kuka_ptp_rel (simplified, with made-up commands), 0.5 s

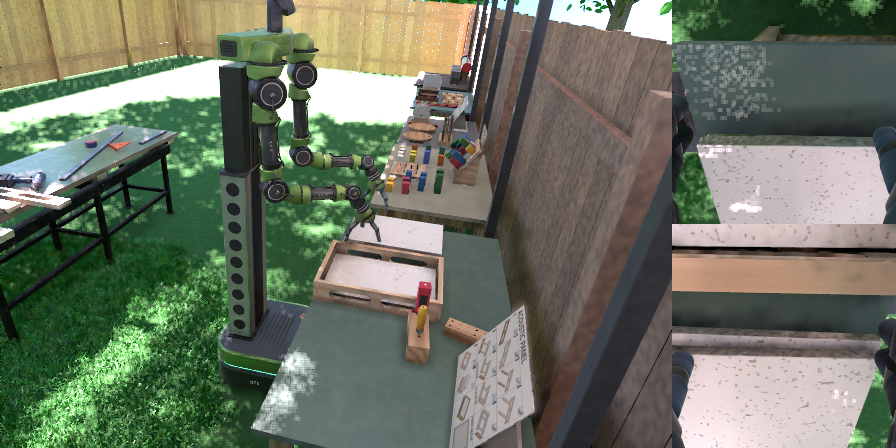R joints -34 -3 90 -18 -50 -144, 449 5 882, -1 9 -100, -99 -11 0, 126, tips 0 -75 145, 12 73 146, -12 73 147. L joints 29 -5 92 30 -58 137, 449 361 882, -1 -9 -100, 99 -11 0, 126, tips 0 74 145, 12 -74 146, -12 -73 147. Torso joints 797. Base. Camera 653 -1779 1867, -16 87 -46, 98 21 6

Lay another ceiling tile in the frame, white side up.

R: PTP_REL {A1 -1.30, A2 0.77, A3 -5.78, A4 -3.36, A5 3.73, A6 5.38}
L: PTP_REL {A1 -2.09, A2 -0.01, A3 -5.25, A4 1.28, A5 5.11, A6 -1.99}
